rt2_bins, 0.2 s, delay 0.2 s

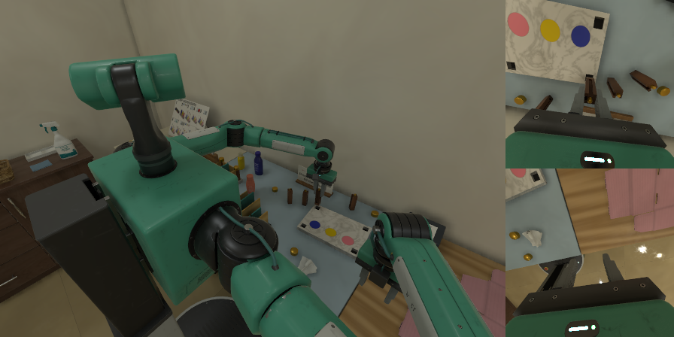R 306 -441 201, 1 0 -100, -5 -100 0, 50. L 629 -103 111, 1 0 -100, -8 100 0, 19. Base. Camera -91 -458 772, 57 60 -56, 70 -71 -6

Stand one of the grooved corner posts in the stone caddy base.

0 128 128 128 128 128 128 139 128 127 121 128 129 128 255 128 128 128
